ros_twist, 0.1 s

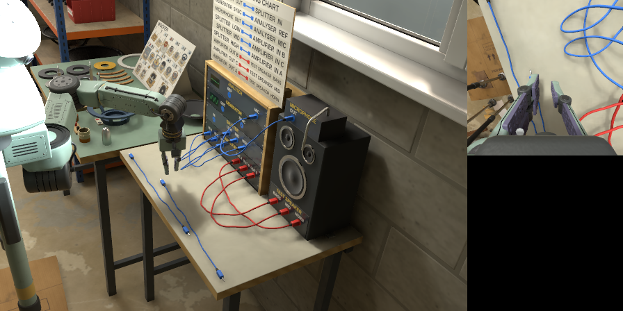R 628 112 73, 7 20 -98, 96 -29 1, 21. Base. Camera 69 -1115 954, 47 71 -52, 86 -51 7

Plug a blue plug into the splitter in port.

twist: {linear: {x: -0.065, y: -0.016, z: -0.046}, angular: {x: 0.00, y: -0.02, z: 0.51}}
gripper: {position: 0.021}
cmd_vel: {linear: {x: 0.000, y: 0.000}, angular: {z: 0.00}}
